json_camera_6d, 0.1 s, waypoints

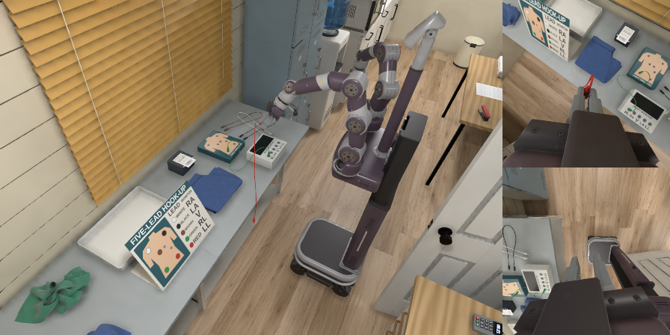R 608 -462 2025, -5 68 73, 95 25 -17, 28. L 58 -198 1596, -56 67 48, 3 -56 83, 10. Base. Camera 2253, 4 -71 -70
{"right": {"position": [0.608, -0.462, 2.025], "rotation": [0.298, -0.690, 0.659, 0.953, 0.250, -0.169], "gripper": 0.028}, "left": {"position": [0.058, -0.198, 1.596], "rotation": [-0.827, -0.478, -0.297, 0.028, -0.563, 0.826], "gripper": 0.010}, "base": [0.000, 0.000, 0.000]}

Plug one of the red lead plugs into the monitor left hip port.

{"right": {"position": [0.608, -0.462, 2.024], "rotation": [0.298, -0.689, 0.660, 0.953, 0.251, -0.168], "gripper": 0.028}, "left": {"position": [0.070, -0.211, 1.632], "rotation": [-0.828, -0.506, -0.243, 0.074, -0.527, 0.847], "gripper": 0.000}, "base": [0.000, 0.000, 0.000]}
